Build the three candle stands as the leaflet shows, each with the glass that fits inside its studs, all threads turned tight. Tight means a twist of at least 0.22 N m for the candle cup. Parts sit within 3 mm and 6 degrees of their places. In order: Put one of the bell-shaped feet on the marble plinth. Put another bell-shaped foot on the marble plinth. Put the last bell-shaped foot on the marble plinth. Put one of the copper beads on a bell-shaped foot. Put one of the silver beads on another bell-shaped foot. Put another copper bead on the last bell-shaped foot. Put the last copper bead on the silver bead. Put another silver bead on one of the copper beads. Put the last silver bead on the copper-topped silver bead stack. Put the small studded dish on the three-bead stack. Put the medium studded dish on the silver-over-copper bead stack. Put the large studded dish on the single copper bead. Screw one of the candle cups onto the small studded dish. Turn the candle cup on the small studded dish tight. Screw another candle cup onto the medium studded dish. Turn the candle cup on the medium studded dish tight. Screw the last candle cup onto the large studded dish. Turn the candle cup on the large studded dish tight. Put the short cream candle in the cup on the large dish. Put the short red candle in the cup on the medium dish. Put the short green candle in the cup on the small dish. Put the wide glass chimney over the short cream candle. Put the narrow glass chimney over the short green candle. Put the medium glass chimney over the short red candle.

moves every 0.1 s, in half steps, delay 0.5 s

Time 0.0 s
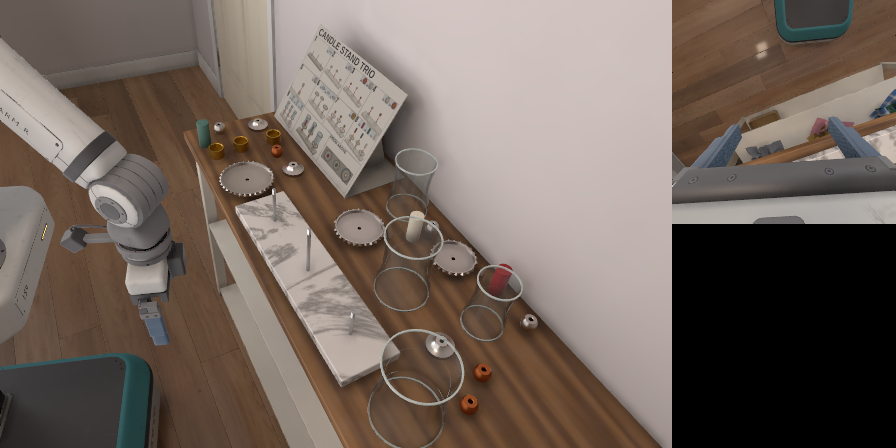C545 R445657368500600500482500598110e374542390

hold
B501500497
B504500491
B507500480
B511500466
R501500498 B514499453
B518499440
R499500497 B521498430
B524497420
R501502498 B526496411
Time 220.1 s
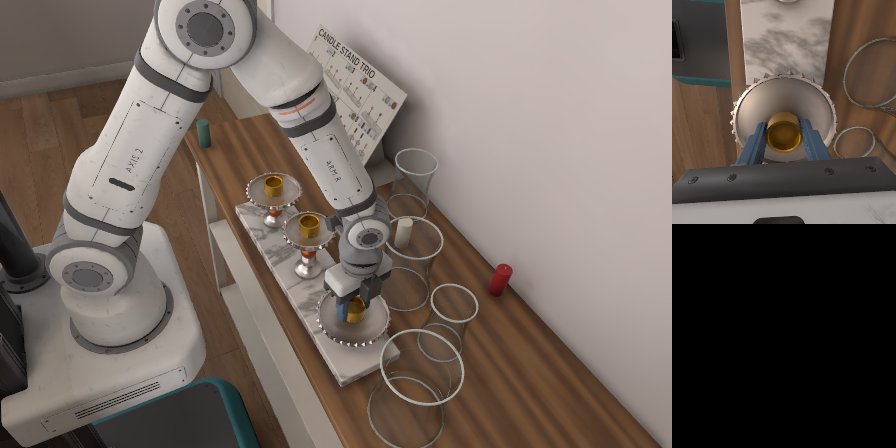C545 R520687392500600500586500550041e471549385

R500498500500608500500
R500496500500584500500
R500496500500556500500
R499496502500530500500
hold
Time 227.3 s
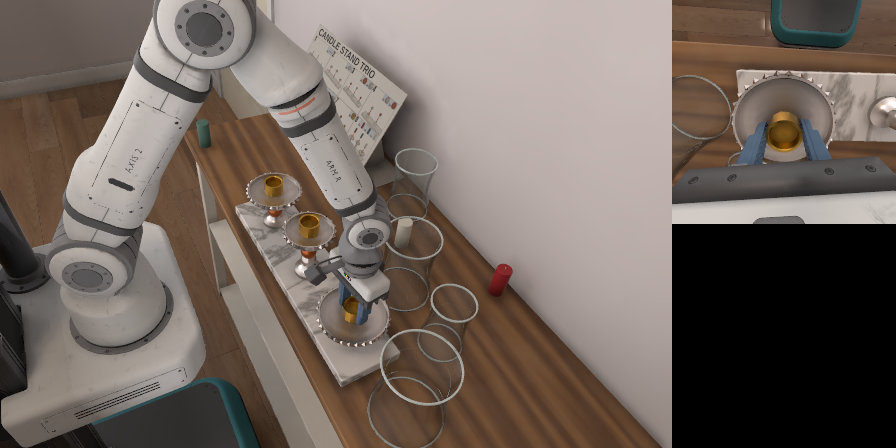C545 R520687391499600500450500586041e471549385

R504498501498612499500
R504498501498612499500
R504498499498614499500
R504498499500614500500
R503498499500614500500
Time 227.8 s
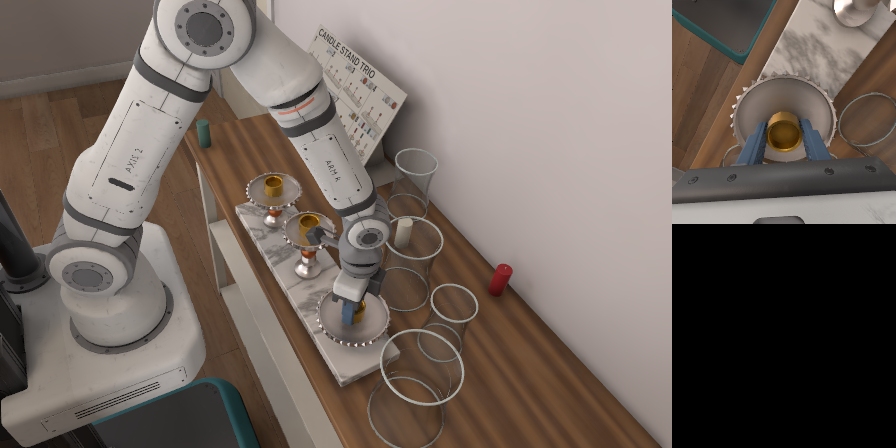C545 R520687391499600500549500587041e471549385

R502498501500612500500
R502498501500612500500
R500498500500610500500
R500498500500606500500
R500498500500580500500
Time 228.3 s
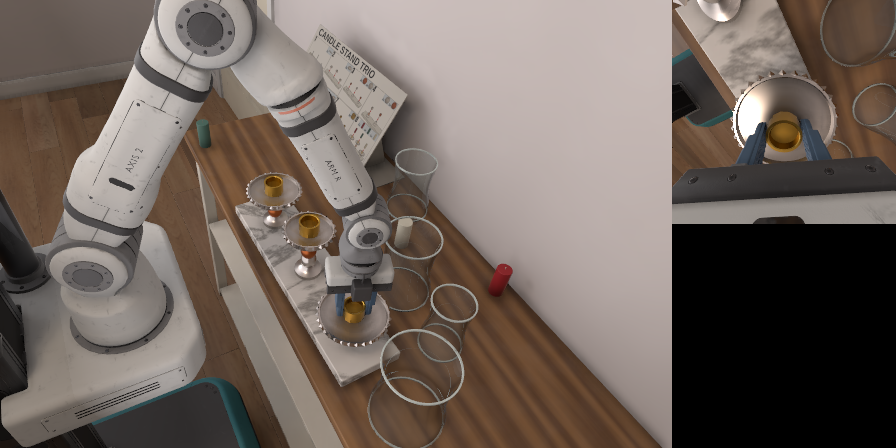C545 R520687392500600500600500501041e471549385

R499498502500538500500
R499498502500510500500
hold
hold
R499498502500498500510
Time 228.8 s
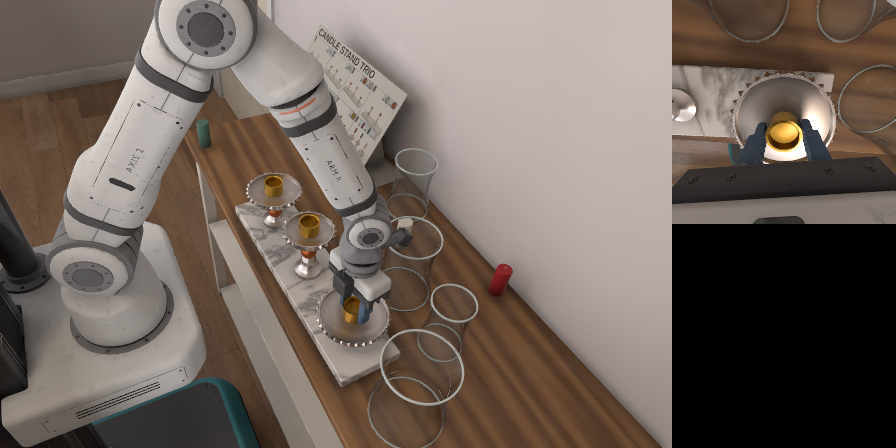C545 R520687391500600500553500415041e471549385

R499498502500498500509
hold
R499498502500500500500
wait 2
R500500500500482500500
R500500500500454500500
R500500500500426500500
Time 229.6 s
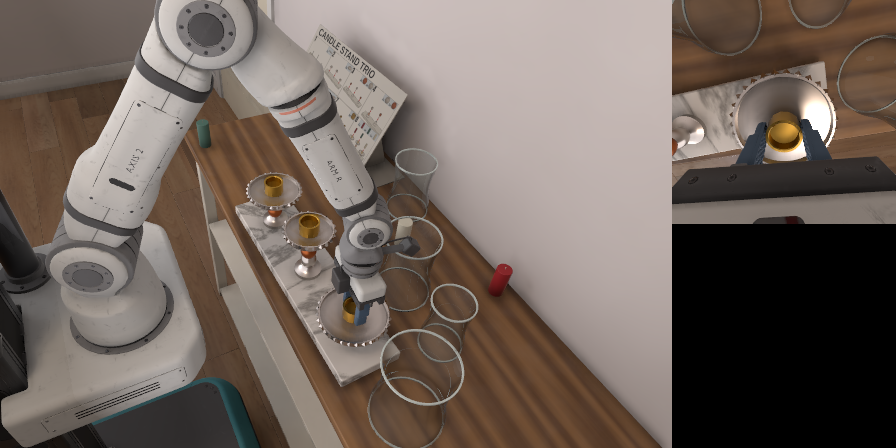C545 R520687391500600500538500407041e471549385

R500500500500404500500
R500500500500392500500
R500500500500390500500
R500498500500388500500
R501498498500388500500
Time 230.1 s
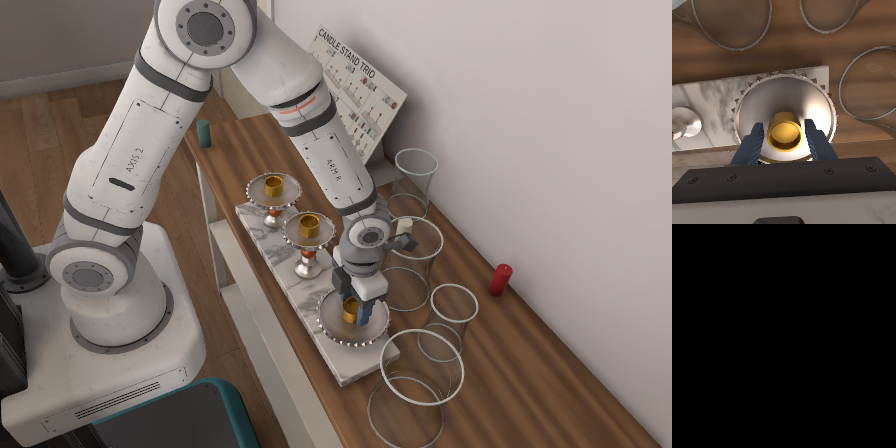C545 R520687392500600500552500414050e471549385

R498500499500388500500
R498500499500388500500
R500500500500388500500
R500500500500388500500
R500500500500388500500
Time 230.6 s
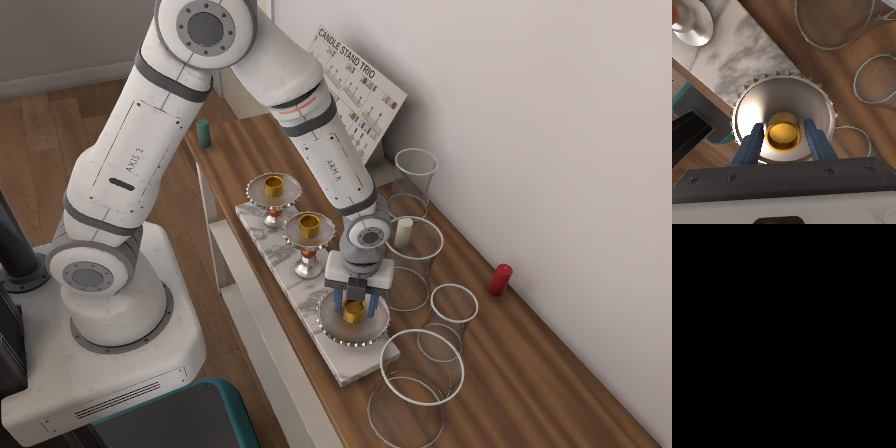C545 R520687392500600500600500494050e471549385

R500500500500388500500
R500500500498388499500
R500500500498388499500
R500498500500390500500
R500498500500390500500
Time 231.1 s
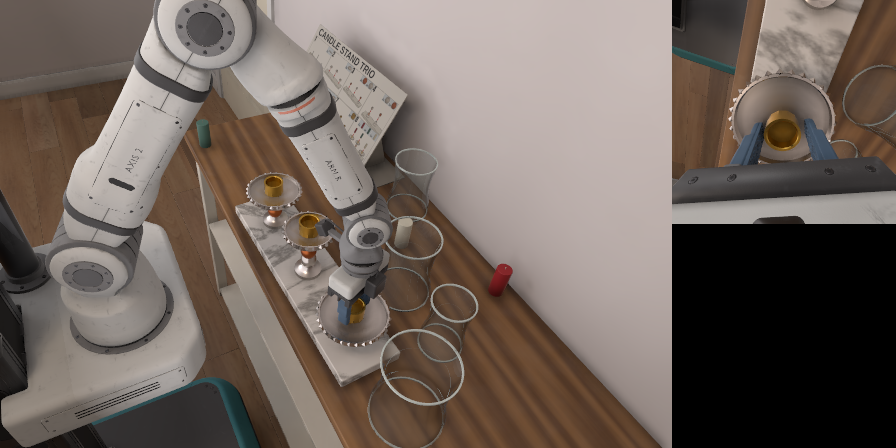C545 R520687392500600500555500584050e471549385

R500500500500388500500
R500500500500388500500
R500500500500388500500
R500500500500388500500
R500500500500396500500
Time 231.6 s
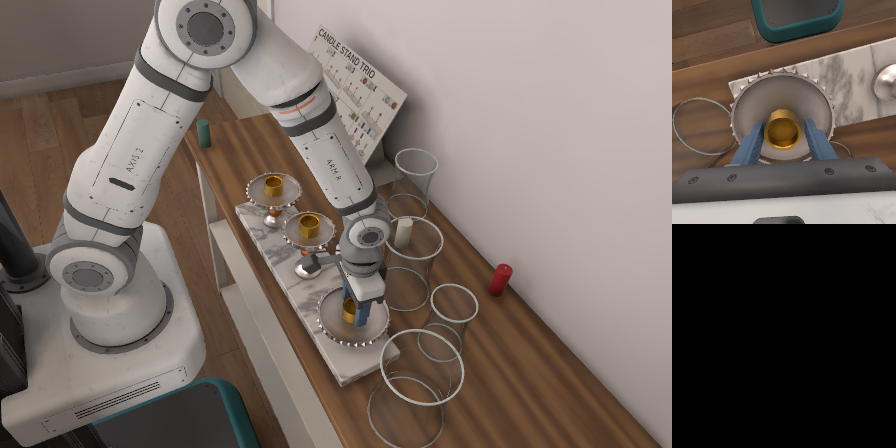C545 R520687392500600500456500590050e471549385

R500500500500412500500
R498498499500440500500
R498498499500472500500
R500500500
hold
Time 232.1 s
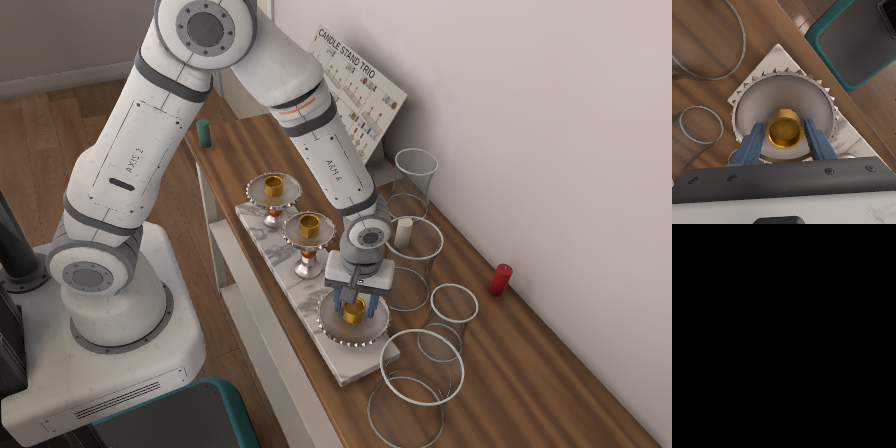C545 R520687392500600500400500507050e471549385

hold
R500498500500500500486
hold
hold
hold
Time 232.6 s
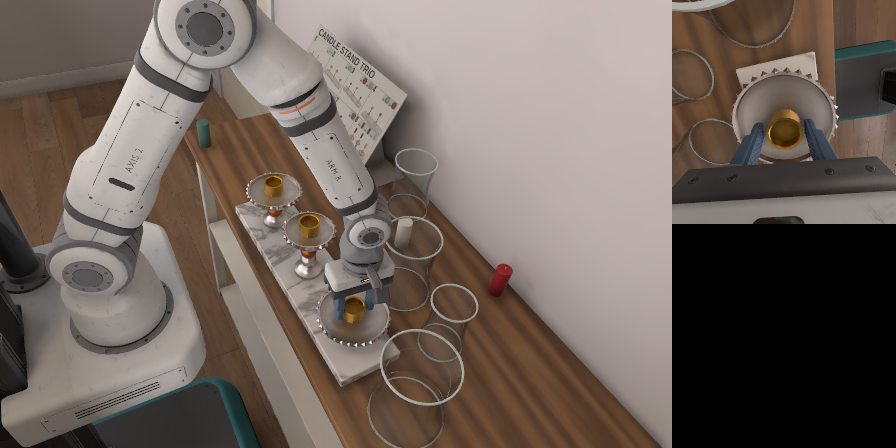C545 R520687392499600500408500461050e471549385

hold
hold
R504500501499520497493
R504500501499554497504
R502500501501582498500
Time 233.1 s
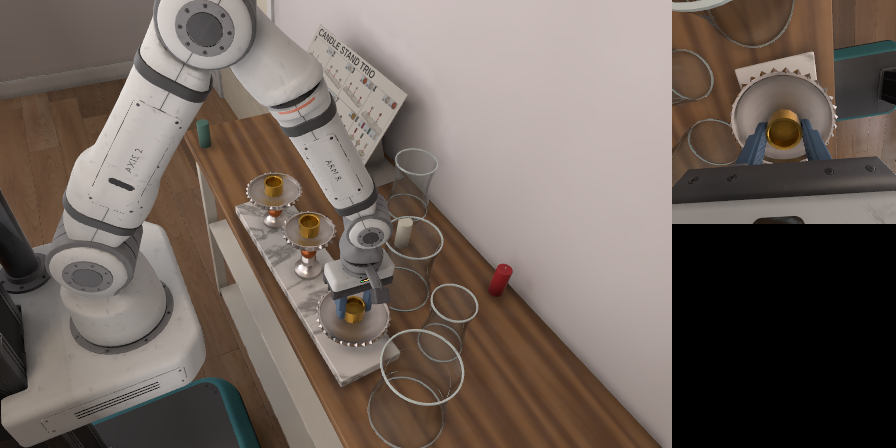C545 R520687391499600500408499462042e471549385

R502500501501600498500
R502500501501610498500
R502500501501612498500
R502500501501612498500
R502500501501612498500
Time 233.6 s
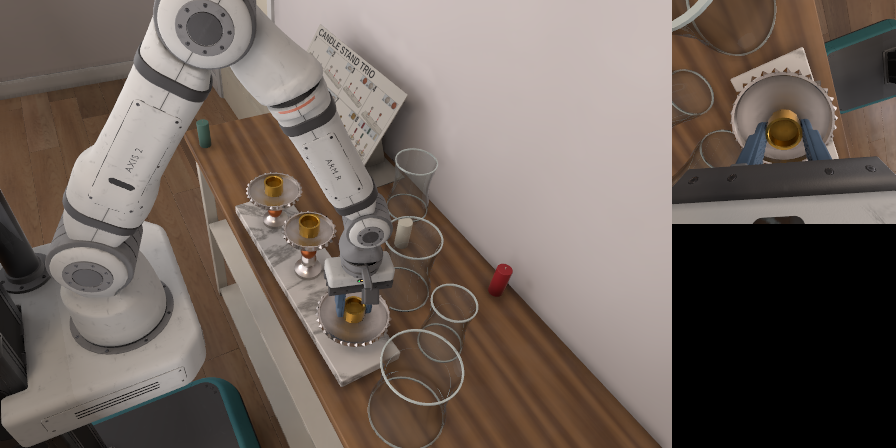C545 R520687392500600500401499486041e471549385

R500500500500612500500
R499500502500612500500
R499500502500612500500
R499500502500612500500
R499500502500612500500
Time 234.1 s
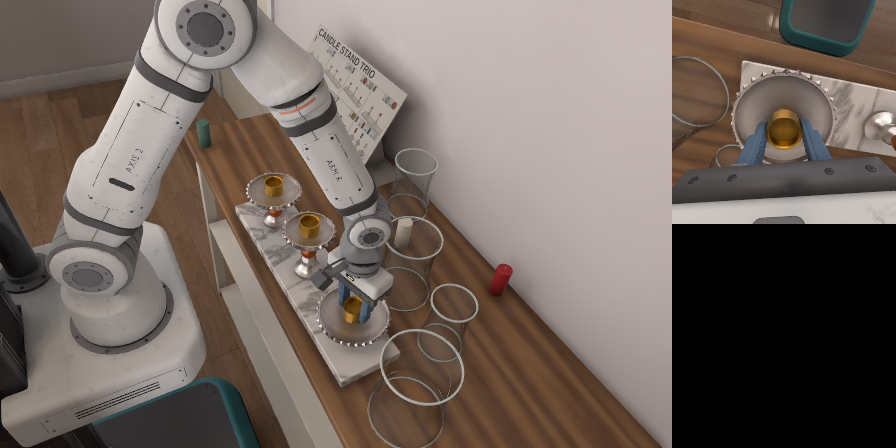C545 R520687391500600500436500577041e471549385

R499500502500612500500
R501500504500612500500
R501500504500612500500
R501500504500612500500
R501500504500614500500
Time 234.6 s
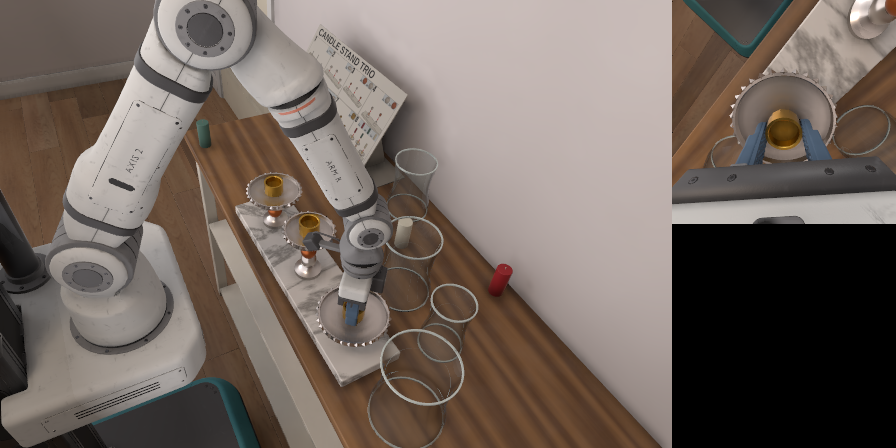C545 R520687391500600500534500594041e471549385

R501500503500608500500
R501500503500598500500
R502498501500572500500
R502498501501536498500
hold
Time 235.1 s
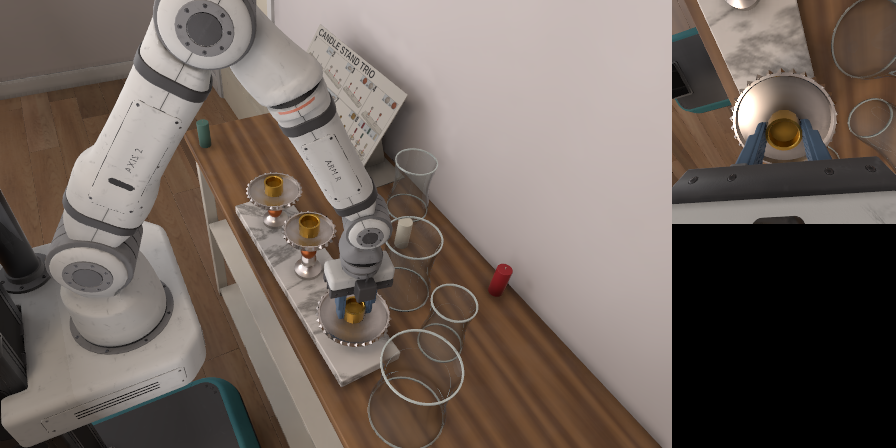C545 R520687391500600500598500519041e471549385

R500498500500504500500
hold
hold
R500498500500524500500
R500498500500546500500
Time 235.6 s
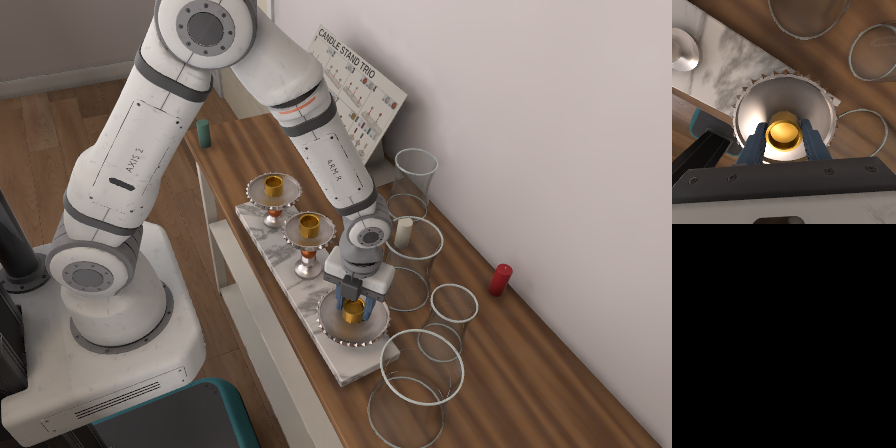C545 R520687392500600500591500459041e471549385

R500500500500554500500
R500500500501554498500
R500500500500536500500
hold
R500500500500504500500
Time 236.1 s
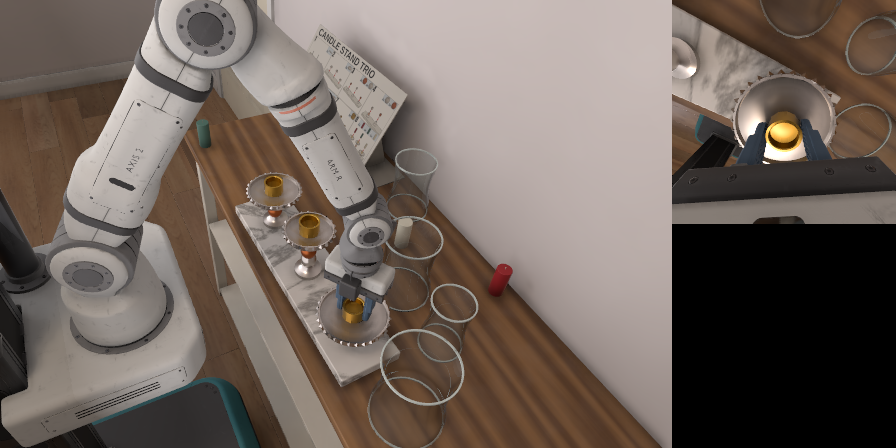C545 R520687392499600500586501449042e471549385

hold
R500500500500502500513
hold
hold
hold
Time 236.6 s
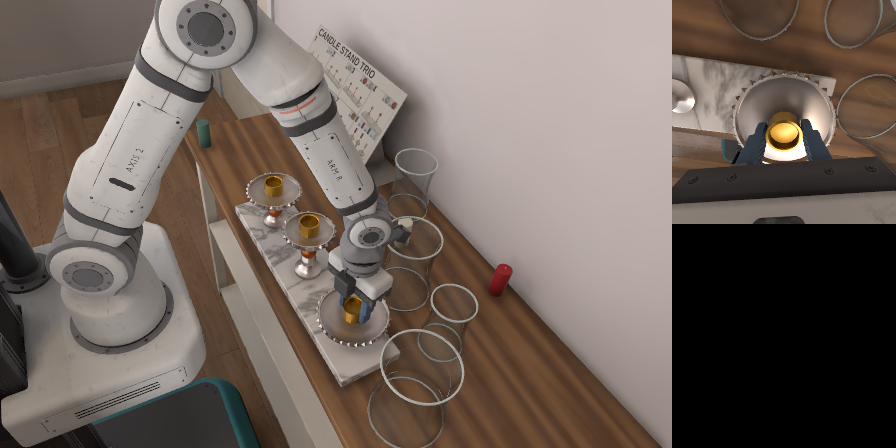C545 R520687392500600500568500426041e471549385

R500494500
R500472500
R501448504
R508428520500498500500
R518420540500496500500
R529430563500496500500
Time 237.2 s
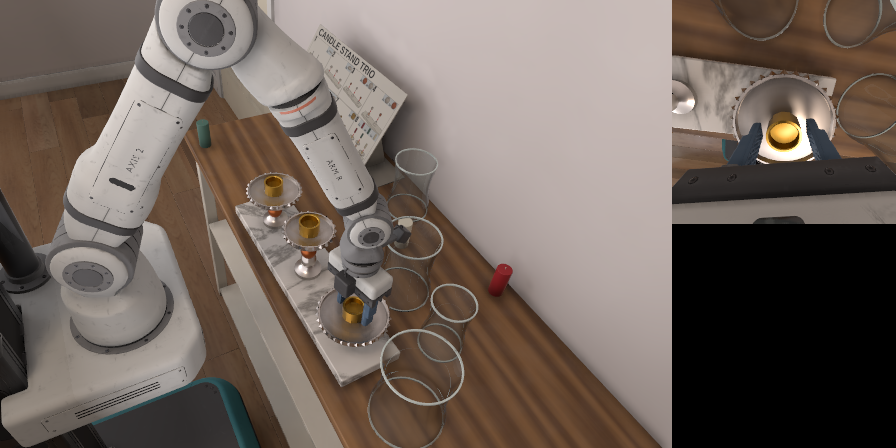C545 R520687392500600500567500426055e471549385

R538448579500496500500
R544464587500496500500
R544474592502496501500
R544480594502494501500
R544484594500494500500
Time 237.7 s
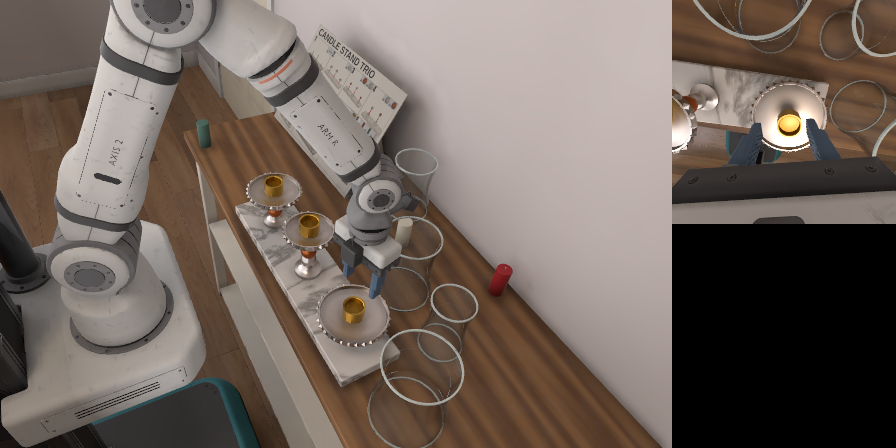C545 R523671398500600500568500427055e461544386

R546486594500494500500
R546490594
R544498592502496501500
R544510592503494499500
R542532587501494498500
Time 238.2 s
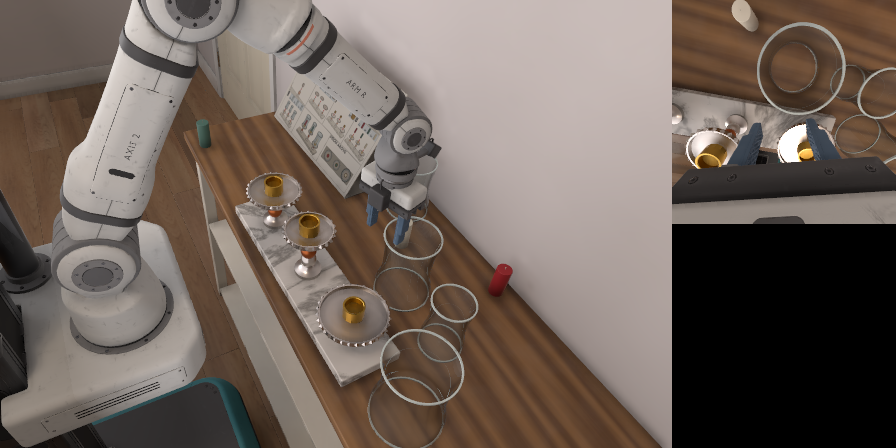C545 R534662422500600500572500430055e464547394

R537552576500496500500
R528574559502496501500
R518586538503496499500
R508578520
R504558508501498498500
